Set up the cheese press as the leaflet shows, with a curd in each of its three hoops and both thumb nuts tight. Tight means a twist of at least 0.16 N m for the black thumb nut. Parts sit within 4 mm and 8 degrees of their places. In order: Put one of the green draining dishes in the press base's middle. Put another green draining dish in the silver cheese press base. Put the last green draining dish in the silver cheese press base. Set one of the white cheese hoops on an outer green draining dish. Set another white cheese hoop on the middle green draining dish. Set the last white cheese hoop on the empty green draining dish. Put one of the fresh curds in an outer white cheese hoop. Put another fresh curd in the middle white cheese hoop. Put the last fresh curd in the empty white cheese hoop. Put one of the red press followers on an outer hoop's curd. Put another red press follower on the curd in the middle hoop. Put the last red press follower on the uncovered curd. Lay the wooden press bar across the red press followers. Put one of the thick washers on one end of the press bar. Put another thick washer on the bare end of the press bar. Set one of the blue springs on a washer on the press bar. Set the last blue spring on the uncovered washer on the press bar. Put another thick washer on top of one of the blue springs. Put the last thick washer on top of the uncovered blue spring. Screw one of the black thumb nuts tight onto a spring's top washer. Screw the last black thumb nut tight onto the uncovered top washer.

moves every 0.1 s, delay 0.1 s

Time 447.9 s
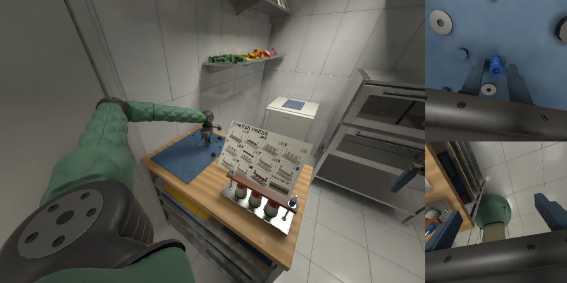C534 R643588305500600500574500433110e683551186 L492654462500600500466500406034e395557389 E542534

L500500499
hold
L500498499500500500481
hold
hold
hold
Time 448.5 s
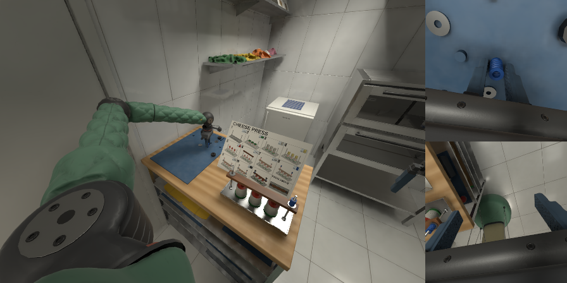C534 R643588305500600500574500433110e683551186 L492655462500600500466500406020e395557390 E542534

hold
L500497498501500500496
hold
hold
hold
L500484499
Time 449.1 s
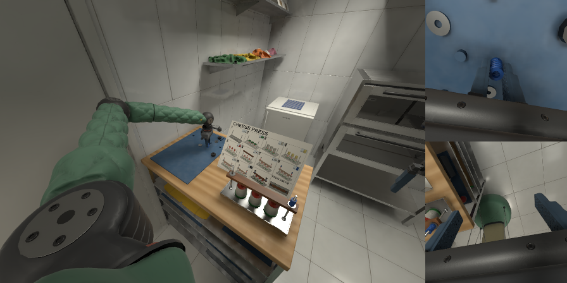C534 R643588305500600500574500433110e683551186 L492655462500600500466500406019e395557390 E542534

L500469497
L503455490e499489499
L506451481e497488498
L510453469e497490498
L513464459
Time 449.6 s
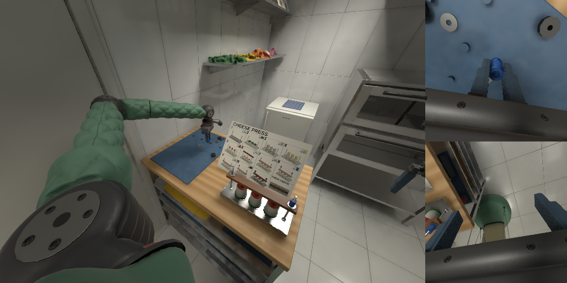C534 R643588305500600500574500433110e683551185 L493640458500600501466501406019e391554387 E542534

L517472452
L518478449
L518480447
L518480446
L519480445e505494503
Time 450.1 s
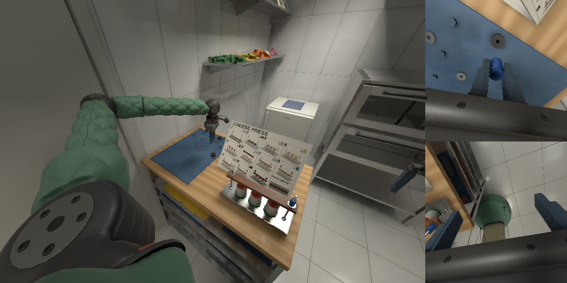C534 R643588305500600500574500433110e683551186 L501625435500600501466501406019e385552384 E542534

L518480447e509492505
L519480447
L518481447
L518480446
L519480446
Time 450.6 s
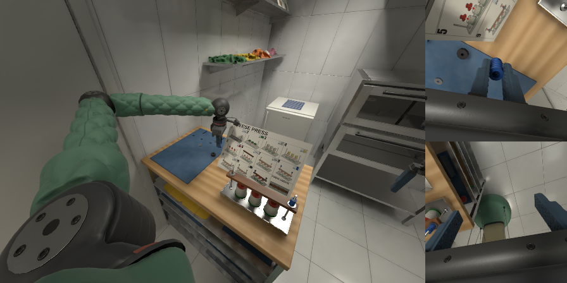C534 R643587305500600500574500433110e683551186 L511615407500600501466501406019e386549385 E542534

L518480447e520488511
L518480446
L518480448
L517482451
L513486461
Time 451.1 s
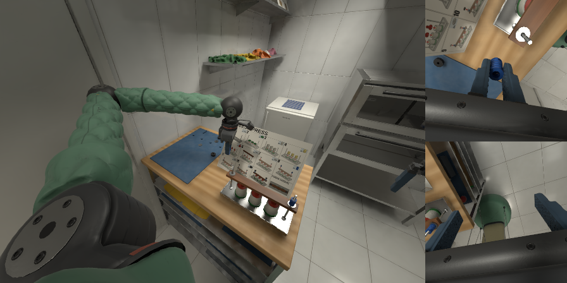C534 R643587305500600500574500433110e683551187 L520605380500600501466501406019e394544389 E542534

L510489472
L505494486
hold
hold
hold
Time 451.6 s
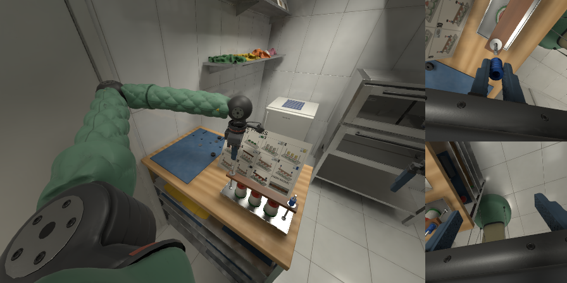C534 R643587305500600500574500433110e683551187 L524601368500600500466500406019e400541392 E542534

hold
hold
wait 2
L500509499
L500519498
L500521498e507504504
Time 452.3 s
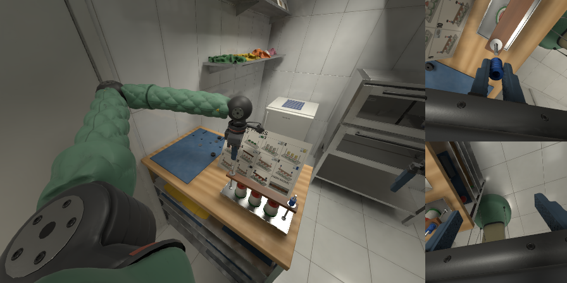C534 R643587305500600500574500433110e683551187 L524602368500600500466500406019e400542392 E542534

L500516499
L500510499
L500506498
L500504498
L499504498
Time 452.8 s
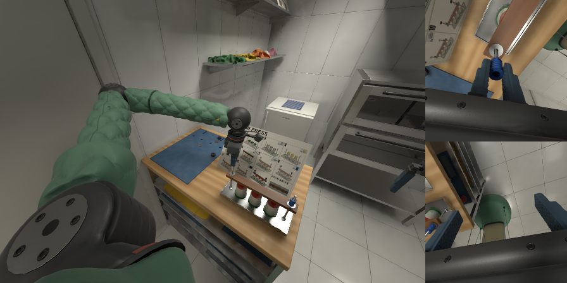C534 R643588305500600500574500433110e683551187 L524611368500600500466500406019e401544392 E542534

L499505499
L500507499
L500512499
L500516498
L500519498
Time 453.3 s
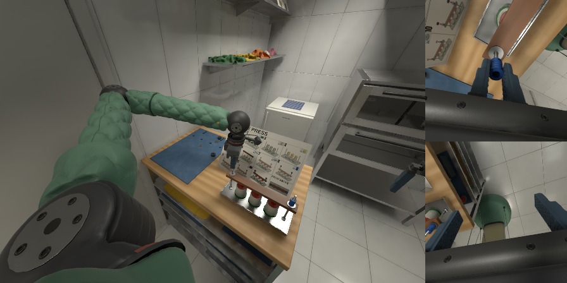C534 R643588305500600500574500433110e683551187 L524616368500600500466500406019e401546393 E542534

L500518499
L500514499
L499508498e505499503
L499503498e507498502
hold
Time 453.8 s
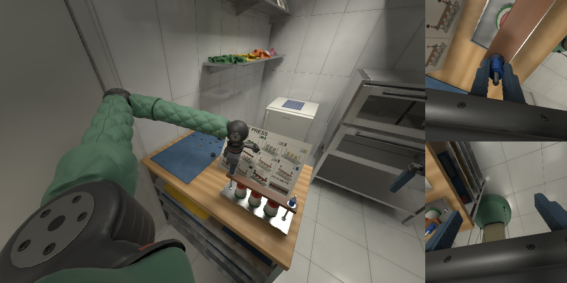C534 R643588305500600500574500433110e683551186 L524625368500600500466500406019e402549393 E542534

hold
hold
L500499499500500500511
hold
hold
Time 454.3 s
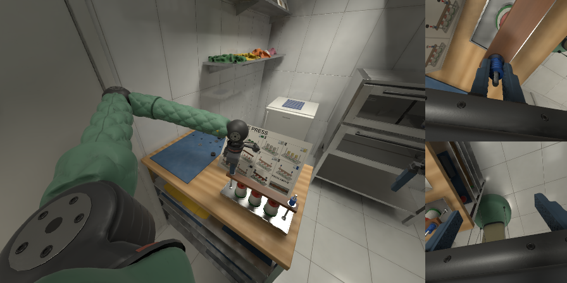C534 R643587305500600500574500433110e683551187 L524623368500600500466500406019e402547393 E542534

hold
hold
hold
L500485498
L500471500500500500511
L499459506500499500500
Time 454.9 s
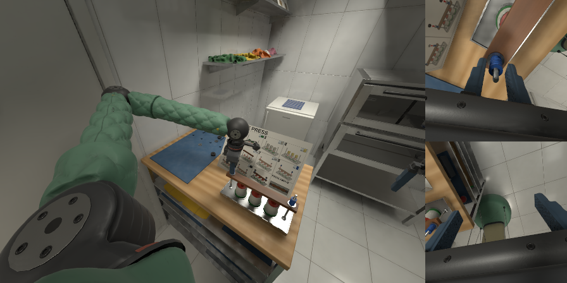C534 R643587305500600500574500433110e683551187 L524620368500600500466500406030e402547393 E542534

L497455514500498500500
L495462528500496500500e493489496
L494478542500494500500
L493494549500493500500
L492504553500493500500
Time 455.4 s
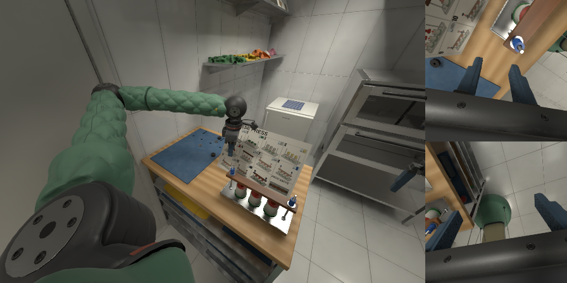C534 R643588305500600500574500433110e683551187 L522604383500600500473500404041e397543391 E542534

L492508553500493500500
L492509552501493500500
L492509551501493500500e506502503
L492508551501493500500e508499504
L493508551501493500500
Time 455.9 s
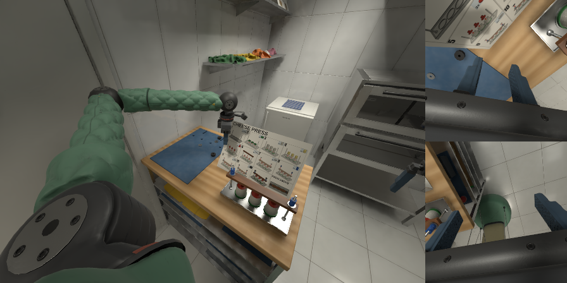C534 R643588305500600500574500433110e683551186 L518609411500600499485499401041e393547388 E542534

L493509551501493500500
L493509552501493500500
L492509552501493500500
L492508552501493500500
L492508552501493500500e523498511
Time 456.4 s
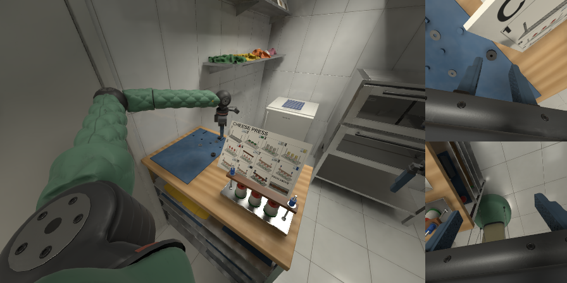C534 R643588305500600500574500433110e683551186 L514615439500600499498499400041e396548390 E542534

L493508551501493500500
L493508550501493500500
L493513550501494500500
L493517547501494500500
L494528541501493500500
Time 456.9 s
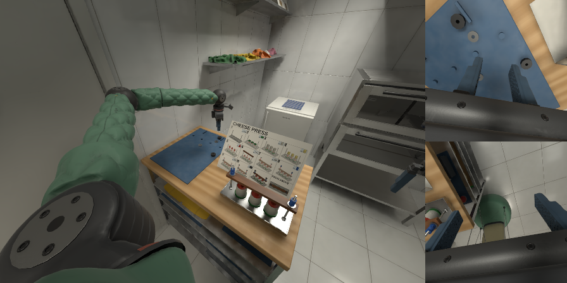C534 R643588305500600500574500433110e683551186 L510621466500600499510499401041e405548394 E542534

L496538531501493500500e531510512
L497545518
L499544507
L500535500
L500523498
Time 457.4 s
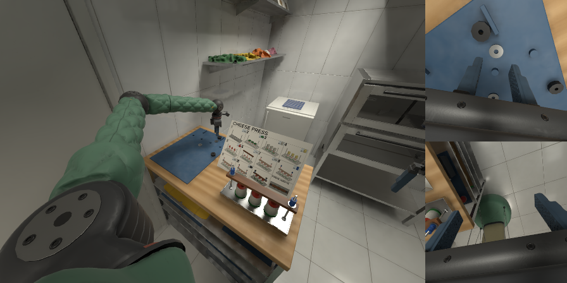C534 R642587304500600500574500433110e683551185 L508642478500600499518499402041e414553397 E542534

L500510498
hold
hold
hold
L499506499
L498514498
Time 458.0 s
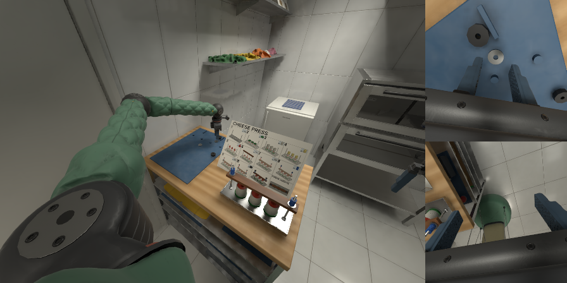C534 R643587305500600500574500433110e683551186 L508647478500600500518500402041e415556398 E542534

L499518498
L499517498
L500513498
L500509498
hold
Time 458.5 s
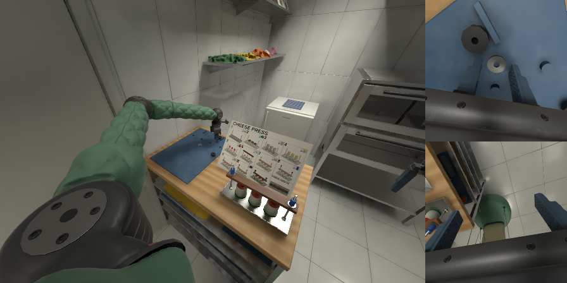C534 R643587305500600500574500433110e683551186 L508656478500600500518500402041e416559398 E542534

hold
L500498499500500500482
hold
hold
hold
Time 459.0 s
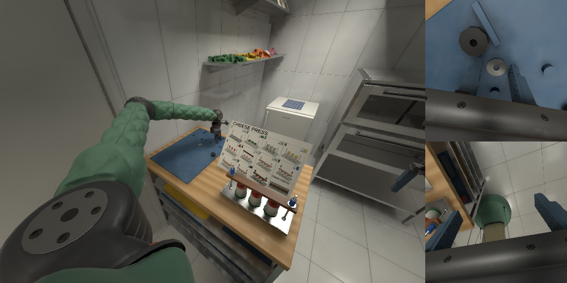C534 R643587305500600500574500433110e683551186 L508657478500600500518499402029e417559399 E542534

L500498498
hold
L500498498501500500495
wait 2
L500485498
L500471498e507490503
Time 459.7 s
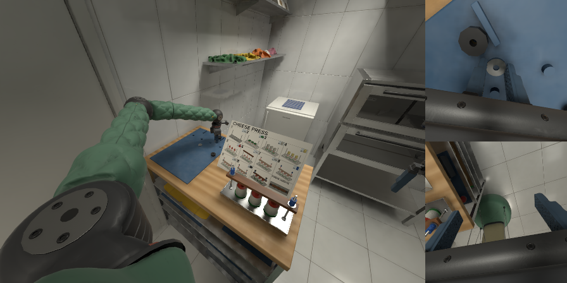C534 R643587305500600500574500433110e683551186 L508657478500600500518500402027e417559398 E542534

L500455499
L500447499
L499442498
L500441498
L501442496
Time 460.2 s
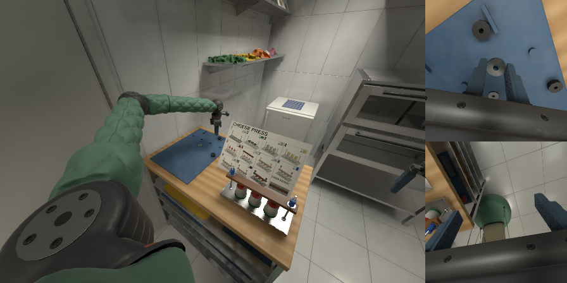C534 R643588304500600500574500433110e683551185 L508636478501600501518501402027e412553397 E542534

L502445490e504485501
L506451478e500486499
L509460465e497489498
L511474454e496493498
L512486448
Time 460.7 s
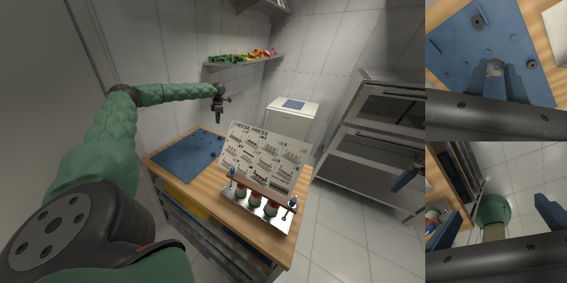C534 R643588304500600500574500433110e683551185 L510610470501600501518501402027e407545394 E542534

L514494445
L514496445
L514497444
L515497444e502499501
L515497444e505496502
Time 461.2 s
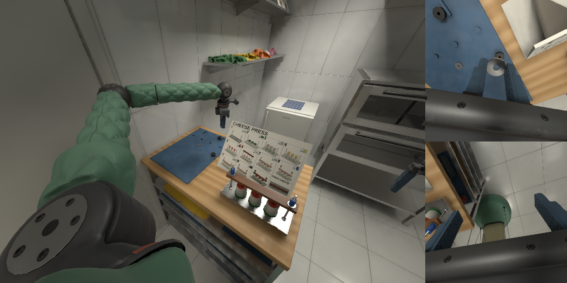C534 R643588305500600500574500433110e683551186 L517606442500600501518501402027e400545391 E542534

L516497443
L516498445
L518498445
L520498446e519495508
L522497446499500500500e522493509
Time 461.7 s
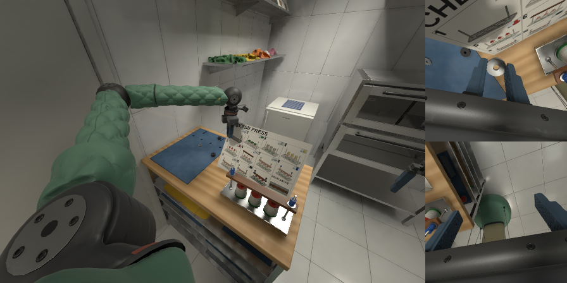C534 R643588305500600500574500433110e683551186 L525605415500600501518501402027e400544392 E542534

L523496446e528494511
L523497448e530493511
L525497449
L526497450
L529495450
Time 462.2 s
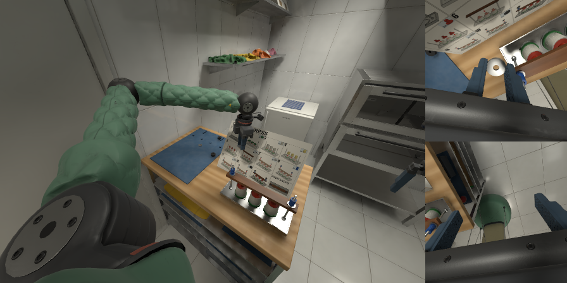C534 R642587305500600500574500433110e683551187 L537604388500600500518500402027e411539396 E542534

L530497450e549489512
L530497452e550489511
L531497452e552490510
L532497453e556492508
L531497454e556493506
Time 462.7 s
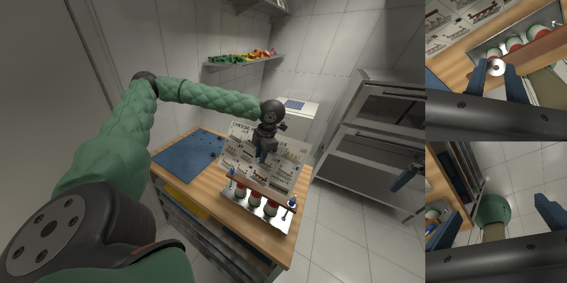C534 R642588305500600500574500433110e683551186 L553603362500600500518500402027e434534401 E542534

L530496454e558493503
L531496454e559493501
L530497454e560494498
L528497458e555495496
L521497467
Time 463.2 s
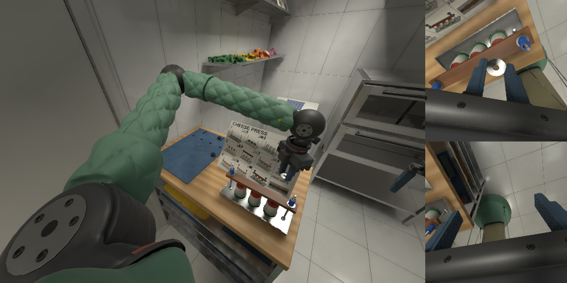C534 R642588305500600500574500433110e682551186 L569602339500600500518500402027e463529403 E542534

L514497478
L505498489
hold
hold
hold
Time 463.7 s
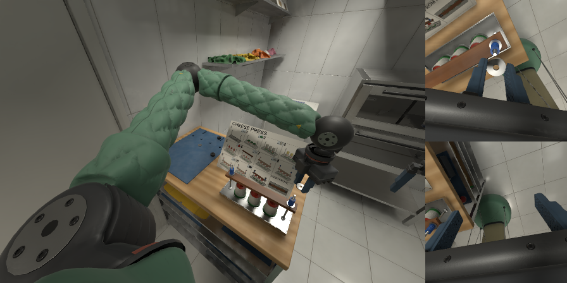C534 R642588305500600500574500433110e682551187 L576602328500600500518500402027e475527401 E542534

hold
hold
hold
L498499500
hold
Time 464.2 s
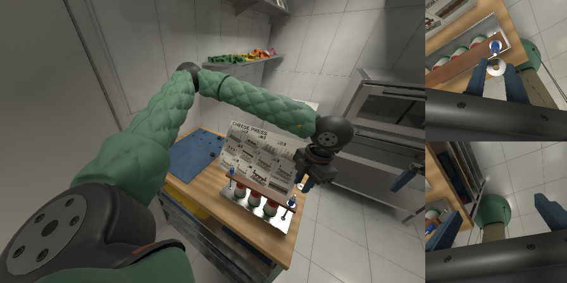C534 R642588305500600500574500433110e682551187 L576602328500600500518500402027e475527401 E542534

hold
hold
hold
hold
hold
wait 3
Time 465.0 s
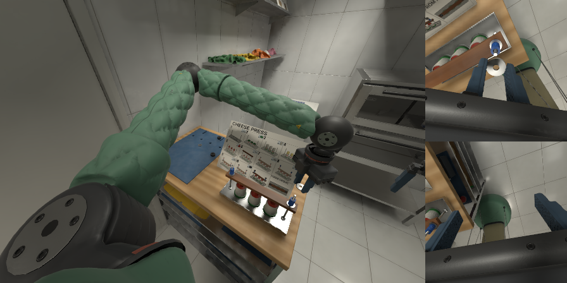C534 R642588305500600500574500433110e682551187 L576602329500600500518500402027e475527401 E542534

L497499501
hold
hold
hold
L499512499
L499524499
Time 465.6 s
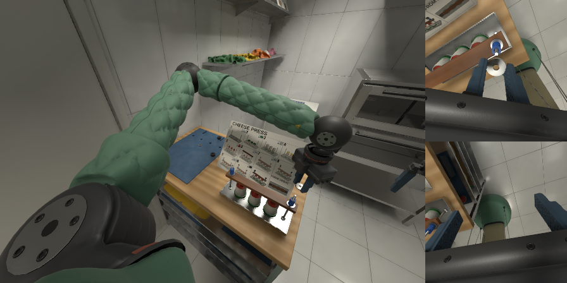C534 R642588305500600500574500433110e682551187 L576602329500600500518500402027e475527401 E542534

L498526499
L498519500
L498512500e504508501
L498507500e504504500
L498504499
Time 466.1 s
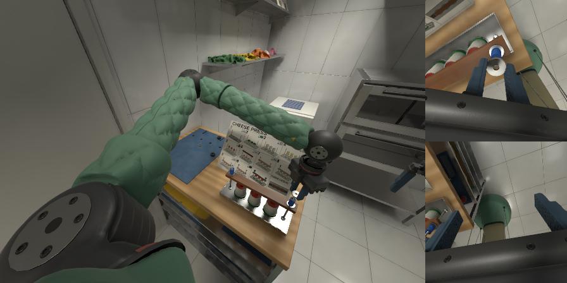C534 R642588305500600500574500433110e682551186 L576613329500600500518500402027e476533402 E542534

L498505499
L499506500
L499508500
L499508500
L498508500
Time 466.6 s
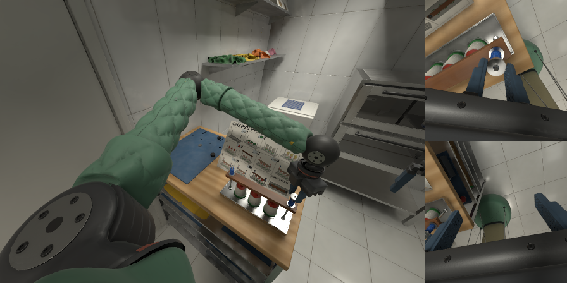C534 R642588305500600500574500433110e682551187 L576617329500600500518500402027e477535402 E542534

hold
hold
L499499499
hold
hold
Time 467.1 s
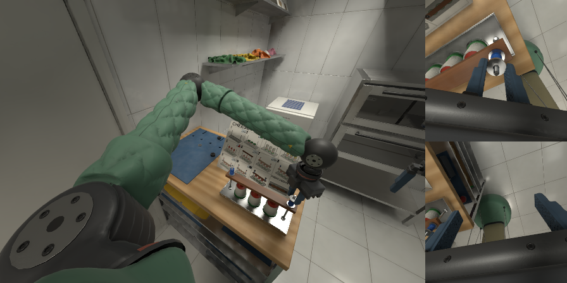C534 R642588305500600500574500433110e682551187 L576619329500600500518500402027e478536402 E542534

hold
L498498500500500500511
hold
hold
hold
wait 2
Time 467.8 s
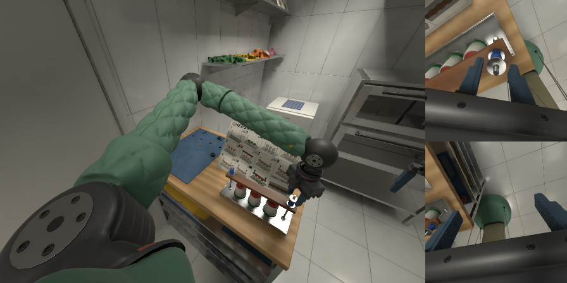C534 R642588305500600500574500433110e682551187 L576619329500600500518500402038e478536402 E542534

L498486501
L496472504500500500503
L487468515
L477474528e460492503
L470486539e451499503
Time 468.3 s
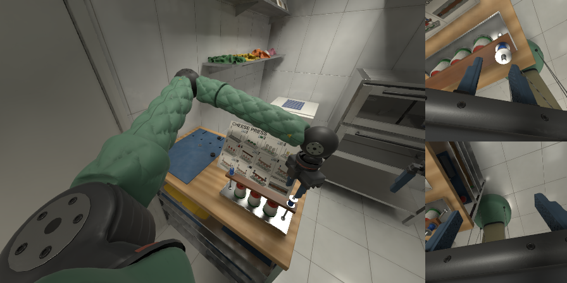C534 R642588305500600500574500433110e682551187 L572610333500600500518500402041e472533403 E542534

L468498544e448508503
L466504546e448513501
L466505545e449513499
L467504544e450512497
L468504543e454512495
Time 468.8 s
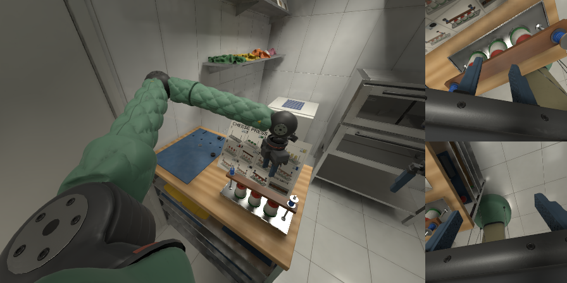C534 R642588305500600500574500433110e683551186 L557610356500600500518500402041e443535403 E542534

L467504545e455512493
L467504544e458511492
L467504543e462511491
L467504545e464510490
L467504544
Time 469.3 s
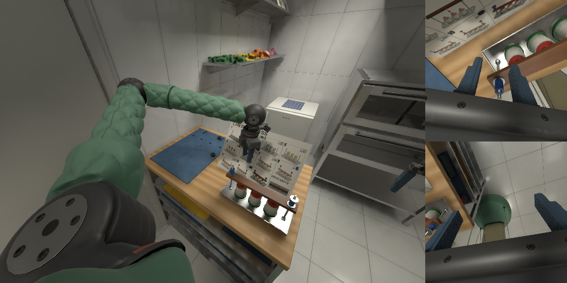C534 R642588305500600500574500433110e683551186 L539612380500600500518500402041e417540398 E542534

L468503544
L468503543
L468504544e476506490
L468504543
L468503543
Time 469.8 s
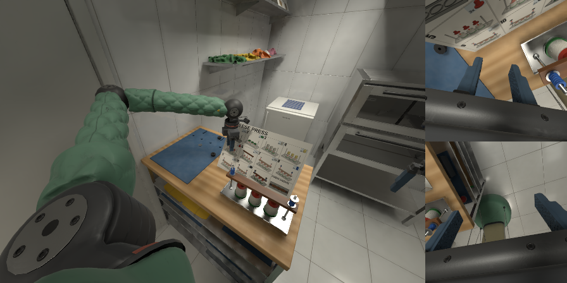C534 R643587305500600500574500433110e683551186 L523615404500600500518500402041e398545391 E542534

L468503543
L468503544
L468504543e491503495
L468504543e493501496
L468503543e495501497
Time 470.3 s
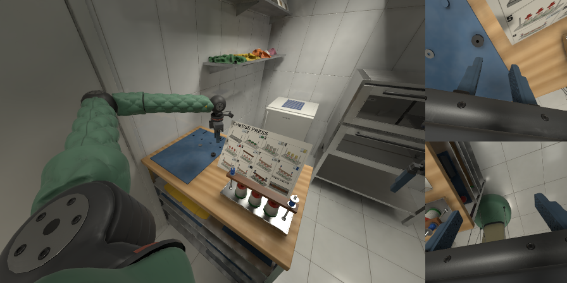C534 R643588305500600500574500433110e683551186 L506618428500600499518499402041e387550385 E542534

L468503543
L467503544
L468504543
L469506543
L470510541
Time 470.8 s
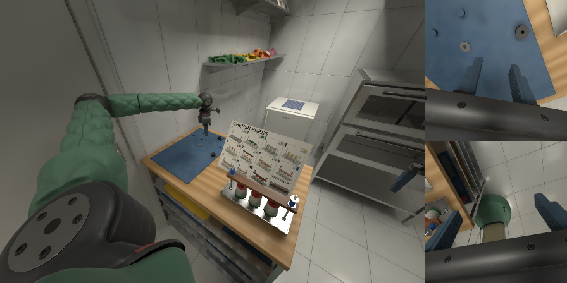C534 R643588305500600500574500433110e684551186 L489621451500600499518499402041e383551382 E542534

L473522536e511501507
L479534528
L487543518
L494546507
L499537500
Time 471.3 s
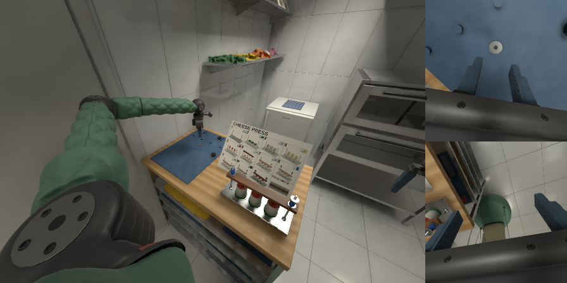C534 R643588305500600500574500433110e684551186 L478638467500600500518500402041e385553383 E542534

L500525498
L501510498
hold
hold
hold
hold
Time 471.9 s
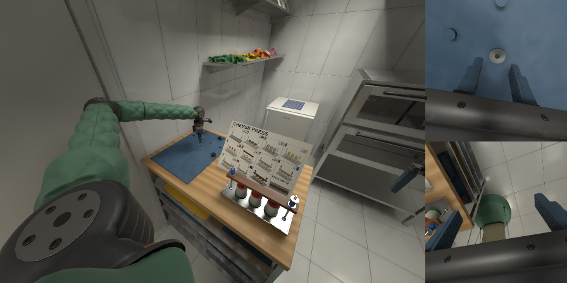C534 R643588305500600500574500433110e684551186 L477647467500600500518500402041e387556385 E542534

hold
L501498498
L502497497
hold
hold
hold
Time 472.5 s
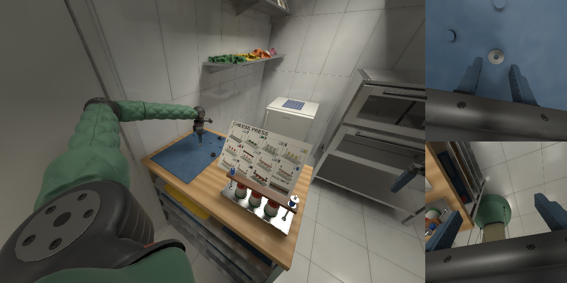C534 R643588305500600500574500433110e684551186 L478647467500600500518500402041e387556385 E542534

L499506498
L499514498
L499518498e513502509
L500517499
L500513499
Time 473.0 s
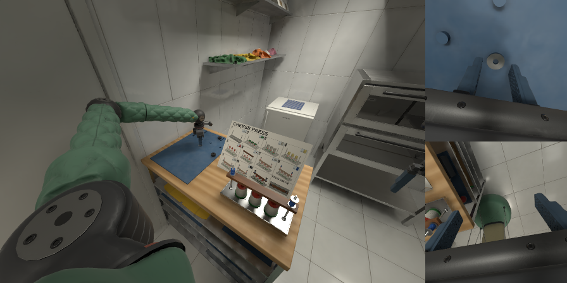C534 R643588305500600500574500433110e684551186 L478654467500600500518500402041e388557386 E542534

L500509498
L500503498
hold
L500498499
L500498499500500500482
hold
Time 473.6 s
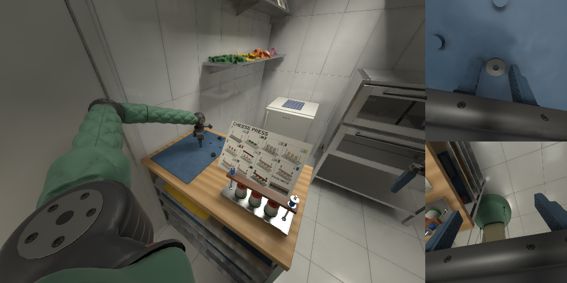C534 R643588305500600500574500433110e684551186 L478658467500600500518500402041e389557386 E542534

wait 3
L500498498500500500494
hold
hold
L502487495
L504476489
